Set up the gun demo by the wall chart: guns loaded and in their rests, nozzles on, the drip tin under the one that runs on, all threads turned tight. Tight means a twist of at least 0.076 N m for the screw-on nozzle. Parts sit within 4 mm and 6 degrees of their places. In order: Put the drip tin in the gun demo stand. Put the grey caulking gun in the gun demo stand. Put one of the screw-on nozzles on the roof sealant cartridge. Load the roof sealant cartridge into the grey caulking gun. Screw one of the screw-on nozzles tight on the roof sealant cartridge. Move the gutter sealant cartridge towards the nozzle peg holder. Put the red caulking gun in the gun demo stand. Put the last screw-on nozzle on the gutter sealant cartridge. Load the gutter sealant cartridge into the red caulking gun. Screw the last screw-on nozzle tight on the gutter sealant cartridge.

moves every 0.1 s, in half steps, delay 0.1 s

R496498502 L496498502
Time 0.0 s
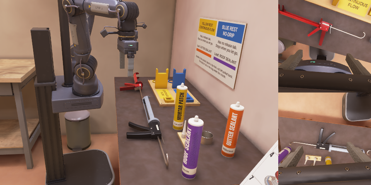C521 R489567474500600500467500594110e428503523 L489572622500600500533500406110e420503657

B500498499
B500491498
B501482496
L500500496 B501473493
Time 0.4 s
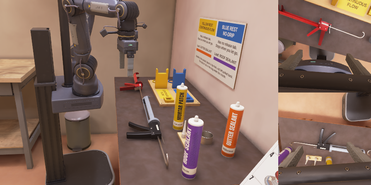C521 R489567471500600500468500595110e429503520 L490572619500600500533500405110e421503654

B501465490
B500457488
L497498499 B501449486
B501444485
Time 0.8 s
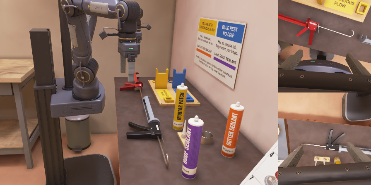C521 R491567454500600500470500595110e431503508 L496572602500600500530500405110e427503642

R499500498 B501439484
B501434483
B501431482
B501429481
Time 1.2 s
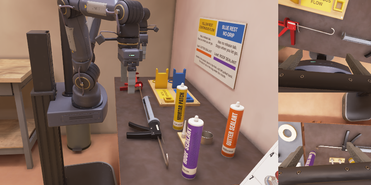C521 R493567425500600500475500597110e436503482 L505572572500600500525500403110e438503617

B501427480
B501426480
B501428481
B501433482
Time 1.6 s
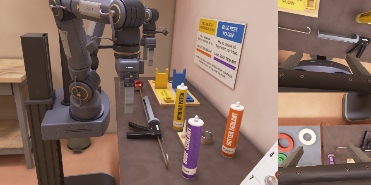C521 R493567390500600500481500598110e440503452 L514572537500600500520500402110e450503586

B501436483
B501439483
B501445485
B501452487
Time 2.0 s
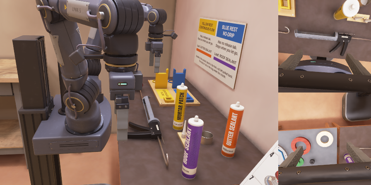C521 R492567358500600500486500599110e442503418 L521572503500600500514500401110e460503551

B501460489
B500468491
B500477494
B500485496
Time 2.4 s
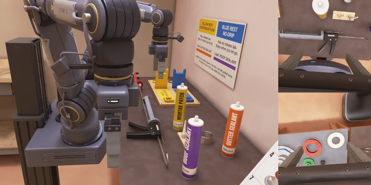C521 R490567343500600500488500599110e442503406 L523572487500600500512500401110e463503539

hold
hold
hold
hold
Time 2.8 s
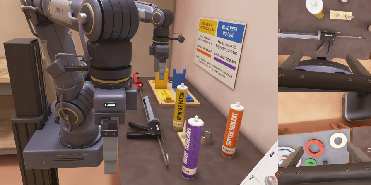C521 R490567341500600500489500599110e441503402 L523572485500600500511500401110e464503535

hold
hold
hold
hold
L512504496500500500464
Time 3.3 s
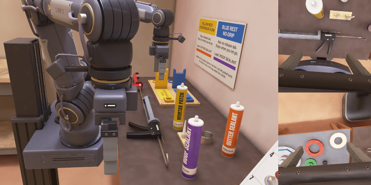C521 R490567340500600500489500599110e442503402 L523572484500600500511500401110e464503535

L529512490499500498500
L547522478498500496500
L562532468499500494500
L572548461499500489500
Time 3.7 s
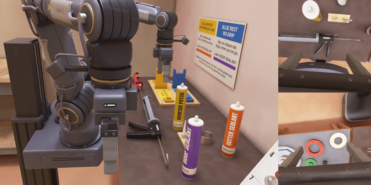C521 R490567340500600500489500599110e442503402 L529575482501600500511500401108e469504531

L572562457497500486500
L570576458496498484500
L569582463498498483500
L565586474500498482500
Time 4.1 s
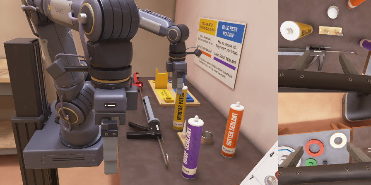C521 R490567340500600500489500599110e442503402 L545587473509600499511498401074e480510521

L566590480502500481500
L565590487502500481500
L566586493502500481500
L564580499503500483500
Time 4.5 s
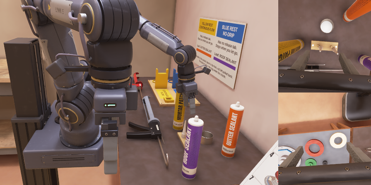C521 R490567340500600500489500599110e442503402 L559606468521598500512498401074e490518512

L557566502504500485500
L545550504503498487500
L537542506502500490500
L524528503501500493500
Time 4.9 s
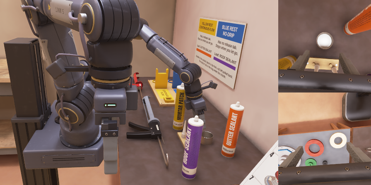C521 R490567340500600500489500599110e442503402 L571621468531595503512499401074e497527506

L513518504
L505506502501500497500
hold
hold
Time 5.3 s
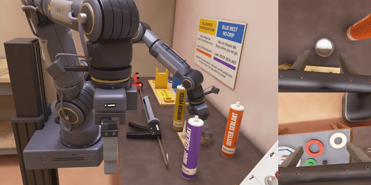C521 R490567340500600500489500599110e442503402 L575626469534594504512500401074e499530504

hold
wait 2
L495498503
hold
hold
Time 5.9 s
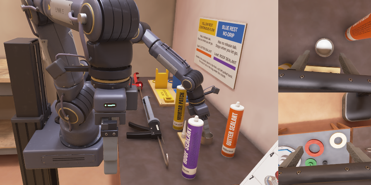C521 R490567340500600500489500599110e442503402 L575626469534594504512500401074e499530504

hold
L504508503
L508520503
L513532503
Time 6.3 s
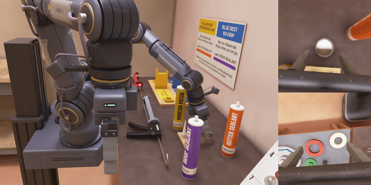C521 R490567340500600500489500599110e442503402 L575627469534594504512500401074e500530503

L515540504
L515540504
L511534504
L508526503
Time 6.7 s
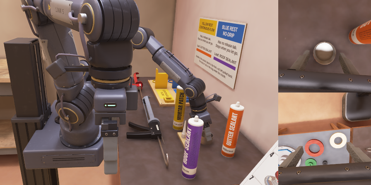C521 R490567340500600500489500599110e442503402 L579636469534594504512500401074e504537502

L505520502
L504514503
L501508502
hold
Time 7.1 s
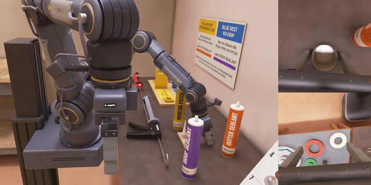C521 R490567340500600500489500599110e442503402 L580639469534594504512500401074e505539501

hold
L499498503499500498479
hold
L498498501500500500500
hold
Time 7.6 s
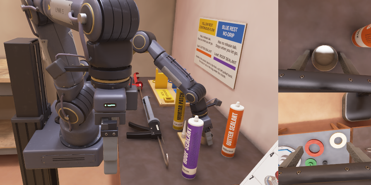C521 R490567340500600500489500599110e442503402 L581640469534594504512500401067e506540501

hold
hold
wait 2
L496492502
L498486501
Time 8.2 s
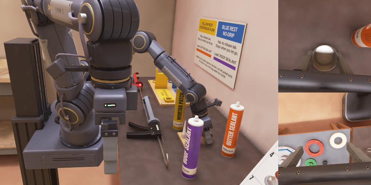C521 R490567340500600500489500599110e442503402 L580639469534594504512500401057e505539501

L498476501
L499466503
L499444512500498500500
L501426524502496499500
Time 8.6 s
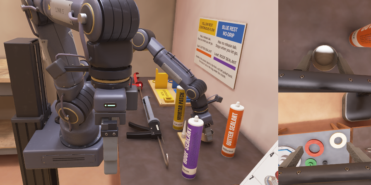C521 R490567340500600500489500599110e442503402 L581632470534594504513500401057e504536503

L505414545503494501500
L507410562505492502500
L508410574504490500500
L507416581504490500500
